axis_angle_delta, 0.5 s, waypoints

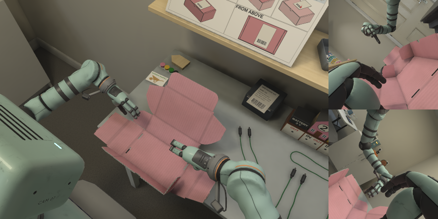R 377 -105 998, 23 43 -87, -11 90 42, 60, tips 13 3 105, 17 75 105, 4 76 105. L 448 167 872, 0 -54 -84, 4 84 -54, 59, tips 13 -2 105, 17 -74 105, 4 -74 105. Base. Camera 118 -226 1653, 45 32 -83, 59 -81 0

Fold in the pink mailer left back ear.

right position: 0.7 5.9 -8.5; rotation: -0.96 0.19 -0.20 13.3; gripper: 6.0; thumb: 0.0 0.0 0.0; index: 0.0 0.0 0.0; middle: 0.0 0.0 0.0
left position: 4.0 -0.9 -3.1; rotation: -1.00 -0.09 -0.02 15.6; gripper: 5.4; thumb: 0.0 -0.4 0.0; index: 0.0 0.2 0.0; middle: 0.0 0.1 0.0
base: 0.0 0.0 0.0
